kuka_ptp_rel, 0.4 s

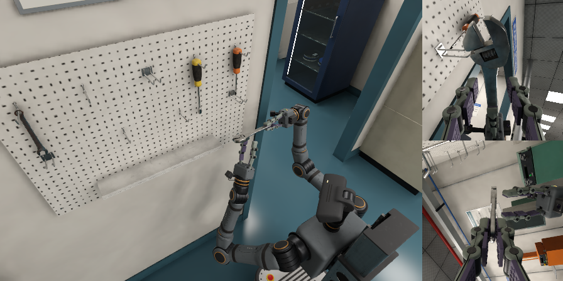R joints 89 -7 77 90 -83 95, 452 58 104, -10 99 12, -34 8 -94, 7. L joints 46 33 132 43 -15 -111, 421 178 81, 37 -42 83, -93 -16 33, 40. Torso joints 314. Camera -156 715 829, 62 -38 -69, -52 -85 0

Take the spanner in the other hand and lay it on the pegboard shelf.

R: PTP_REL {A1 0.79, A2 -3.97, A3 -8.47, A4 -5.41, A5 1.70, A6 -13.37}
R: GRIP(0.0)
L: PTP_REL {A1 -0.59, A2 1.02, A3 0.46, A4 -2.68, A5 0.60, A6 3.27}
